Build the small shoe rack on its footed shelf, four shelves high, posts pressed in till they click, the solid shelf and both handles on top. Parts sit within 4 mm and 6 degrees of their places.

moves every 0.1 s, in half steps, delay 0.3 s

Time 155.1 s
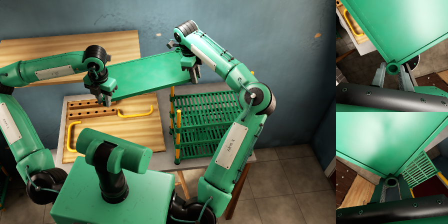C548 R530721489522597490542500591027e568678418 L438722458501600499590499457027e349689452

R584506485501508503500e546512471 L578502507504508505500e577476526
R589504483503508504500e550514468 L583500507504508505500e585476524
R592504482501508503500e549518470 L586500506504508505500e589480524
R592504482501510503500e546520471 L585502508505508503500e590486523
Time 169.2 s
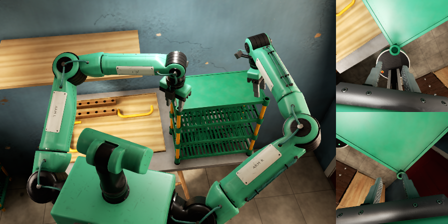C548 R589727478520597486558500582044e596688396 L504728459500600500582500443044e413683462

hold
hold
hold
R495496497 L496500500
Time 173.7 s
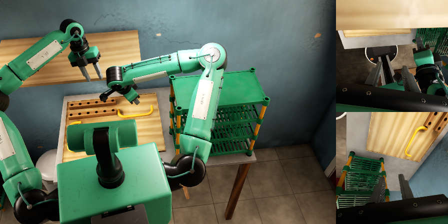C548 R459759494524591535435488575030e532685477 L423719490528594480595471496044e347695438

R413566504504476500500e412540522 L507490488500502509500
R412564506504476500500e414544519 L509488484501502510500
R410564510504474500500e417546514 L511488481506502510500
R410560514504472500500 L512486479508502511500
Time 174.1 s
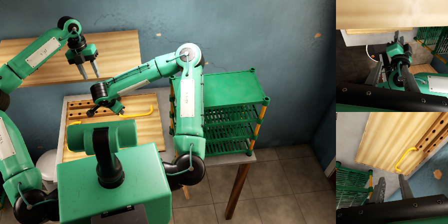C548 R440774494518589542423486562030e512691483 L422717489525594477596474495044e349693438

R409560516505470498500 L513484477509502512500
R410558519505470498500 L512482475512502511500
R408556518504470500500e426552498 L513482473512502511500
R407554519504468500500e430550494 L512480475512502511500
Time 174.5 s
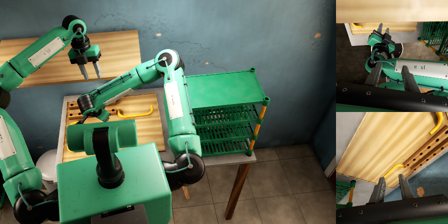C548 R422786496511588546413486547030e499699485 L424715486518596480598480493044e351689437

R408552522505466498500e434552491 L511482476512502511500
R406554526504464497500 L510482478513502509500
R406550526504466497500 L508484482511502509500
R411548524504466497500 L508488482508502507500
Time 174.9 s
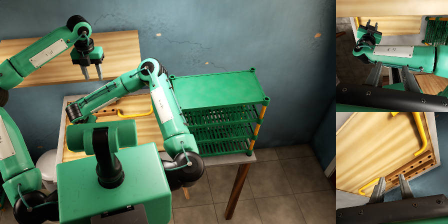C548 R399801501500586550404487523030e479712484 L427711480508599490599491490044e352682433

R418542523505468498500 L509490484506500506500
R437532520504474500500 L507490488507500504500
R457520515503482499500e482554495 L506492489505500503500
R481508510 L506494494
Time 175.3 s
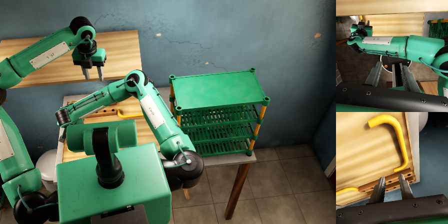C548 R379812506489586550401489497030e466725480 L428708476502600497599498488044e353679431

hold
hold
hold
hold
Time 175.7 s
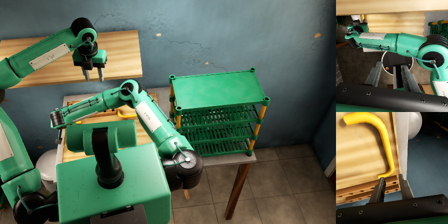C548 R371817509485585550401490487030e463732479 L429707475500600500599500489044e353677430

hold
R504498500
R506498501 L505498498
R504498500
hold
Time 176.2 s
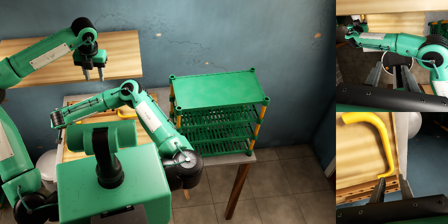C548 R371816509485585551401490487030e464732480 L429707475501600500599499489044e353678430

L504500497
hold
R499498493
R495500479
R496508475
R499528486
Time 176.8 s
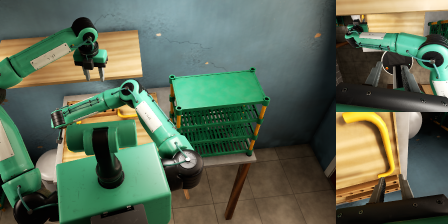C548 R371816509485585551401490487030e464732480 L429707475501600500599499489044e354678430

R500546496
R503558499e498566499 L503498499
R503556499e501564498
R503550499e498550495
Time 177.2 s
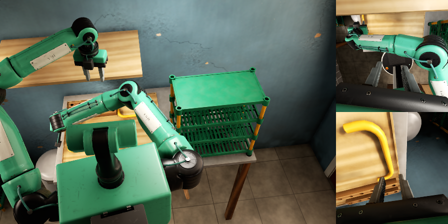C548 R370821506485585550401490487030e462736479 L429707475501600500599499489044e354678430

R501532498e497528494
R502516496
hold
hold
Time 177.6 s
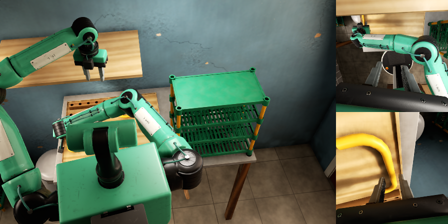C548 R370833506485585550401490487030e462746478 L429707475501600500599499489044e354677430

R503498499500500500470
hold
hold
hold
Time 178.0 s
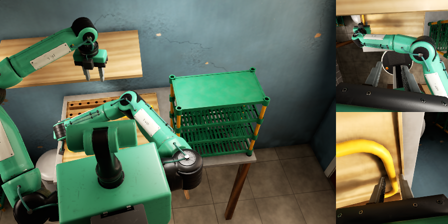C548 R370834506485585551401490487026e461746478 L429707475501600500599499489044e354677430

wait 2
R501494498
R501478498
R504458497
R516438493501500503500
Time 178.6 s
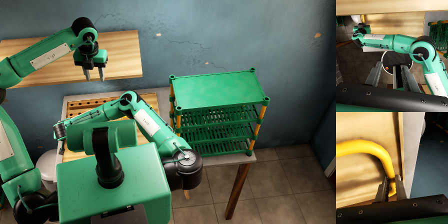C548 R370834506485585551401490487014e461746478 L429707475501600500599499489044e354677430

R529426484502502501500
R542416478502502501500e540436522
R555414471504504502500e549430523
R563414469503504504500e556432522
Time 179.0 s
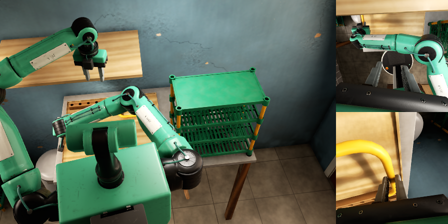C548 R373822504484584551401489487014e466738481 L429707475501600500599499489044e354677430

R566414468501504503500e558434519
R568418469502504501500
R570422468504504502500
R573422467503504504500
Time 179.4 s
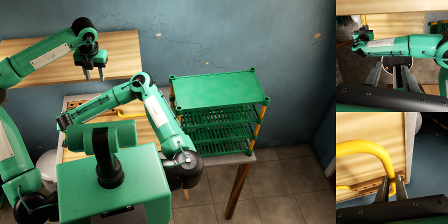C548 R385803497483583553401487489014e478722486 L429707475501600500599499489044e354677430

R575422468501504503500
R576424471501504503500
R576426471501504503500e573444497
R577426472503502504500
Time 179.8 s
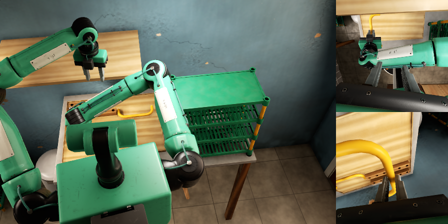C548 R398789491482582555402485491014e488713487 L429707475501600500599499489044e354677430

R577426472502502505500
R579428473500502504500
R583428475500504504500
R582432477500502504500
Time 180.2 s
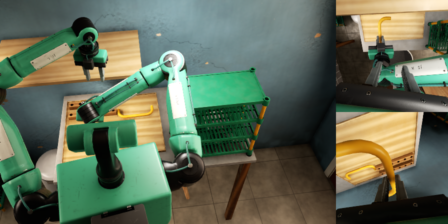C548 R417771484480580557402481492014e509699486 L429707475501600500599499489044e354678430

R583432477500502504500
R587434479499502506500
R588436482498500508500e619486463
R590436486496500507500
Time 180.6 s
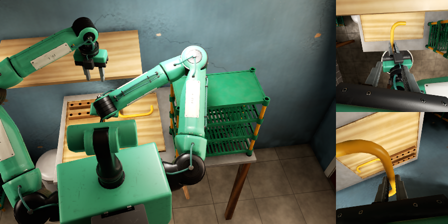C548 R432758480478579557403477494014e524693483 L429707475501600500599499489044e354678430

R591440489496500507500
R592444494496498507500
R592446498495498509500
R596448500494498511500
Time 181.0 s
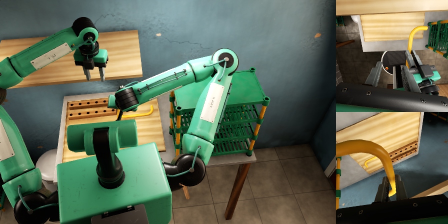C548 R451744476473579556404471494014e549689475 L429707475500600500599500489044e354678430

R597452503494496511500e624564420
R596456508493496512500e614572414
R596458512493496512500
R597462515493494512500
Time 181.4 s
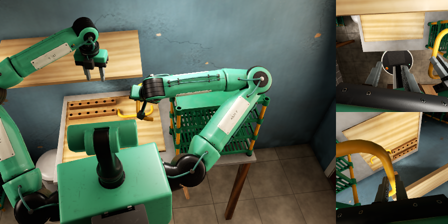C548 R472733476466578552407464493014e577698462 L430707476500600500599500489044e354678430

R597466519492494514500
R596468521492494514500
R595472523492494514500
R597474526491492516500
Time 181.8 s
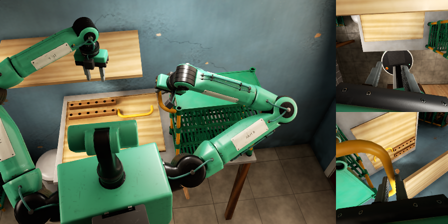C548 R493725479456577546411454491014e599715443 L430707475500600500599500489044e354678430

R596478528491492516500
R595480530491492516500
R594480532490492518500
R594482533492494518500
